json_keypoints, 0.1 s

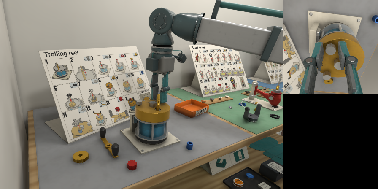R 501 -580 133, 0 0 -100, -16 99 0, 27. Base. Camera 846 -104 336, -48 -82 -32, -87 50 3
{"arm": {"points": [501.2, -580.3, 253.2, 504.8, -603.4, 133.3, 497.5, -557.4, 133.2]}, "base": [0.0, 0.0, 0.000]}

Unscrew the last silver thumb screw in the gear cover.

{"arm": {"points": [501.3, -580.4, 253.2, 492.9, -602.2, 133.2, 509.5, -558.7, 133.2]}}
